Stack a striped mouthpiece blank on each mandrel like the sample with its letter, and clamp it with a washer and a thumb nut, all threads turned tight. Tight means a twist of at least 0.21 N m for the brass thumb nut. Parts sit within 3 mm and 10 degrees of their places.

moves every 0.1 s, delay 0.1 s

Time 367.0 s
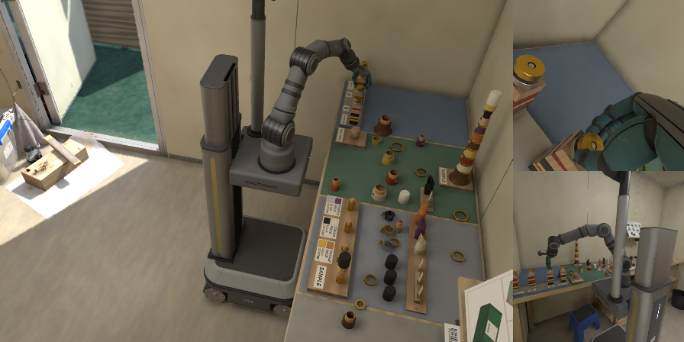C545 R612795682500600500599500488019t517523604i520554606m505556606e542727620

R498498499500509500500
R499499499500500500500
Rt503526490
hold
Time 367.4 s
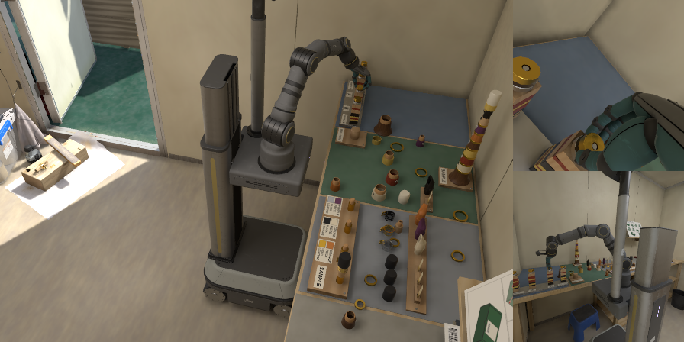C545 R612795682500600500599500483019t516524604i520554605m503556606e542728621

hold
Rt502526490
hold
R499498497500506500500
R499498496500514500500t501526490
R499498496499520500500
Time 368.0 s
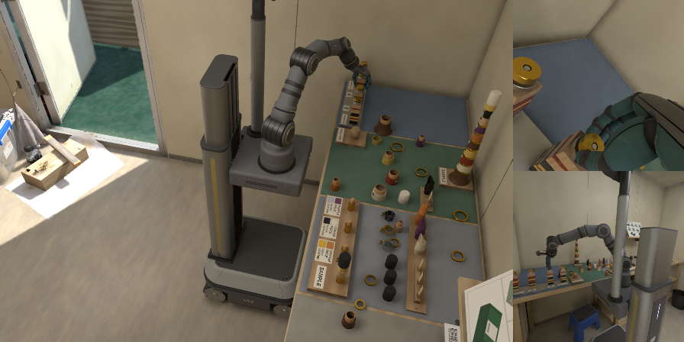C545 R612795682500600501598500481019t515523604i520554606m503556606e542728621

R498498496499523500500
R498498496499518500500
hold
hold
